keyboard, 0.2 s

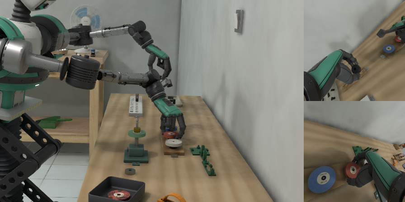R 92 455 1508, 0 100 0, 78 0 -63, 52, tips 15 11 124, 24 78 125, 6 78 125, -10 40 65, -21 39 59. L 41 285 1786, 0 100 0, -99 0 16, 26, tips 15 -24 124, 24 -64 125, 6 -65 126, -10 -43 56, -22 -42 51. Base. Camera 1282, 1 22 98, 100 -4 0

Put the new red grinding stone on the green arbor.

R> r6 x16 thumb 0 4 -1 index 0 -3 0 middle 0 -2 0 little 1 0 0 L> x15
